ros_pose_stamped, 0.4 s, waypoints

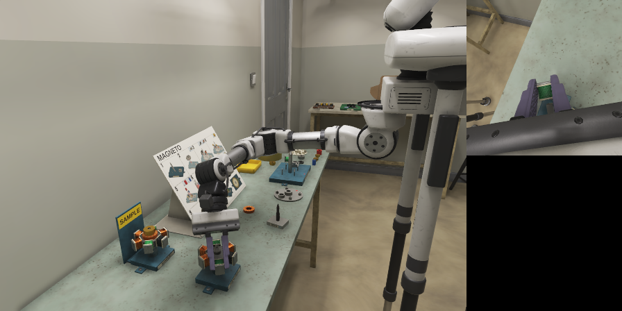R 567 462 93, -32 55 -78, 87 50 0, 21. Base. Camera 295 989 551, 37 -87 -31, -92 -38 -4
pose: {position: {x: 0.5666, y: 0.4620, z: 0.0933}, orientation: {x: -0.474, y: -0.815, z: -0.166, w: 0.290}}
gripper: {position: 0.0212}
base: {forward: 0.0000, left: 0.0000, turn_left: 0.000}

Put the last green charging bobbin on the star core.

pose: {position: {x: 0.5672, y: 0.4626, z: 0.0786}, orientation: {x: -0.474, y: -0.814, z: -0.167, w: 0.290}}
gripper: {position: 0.0002}
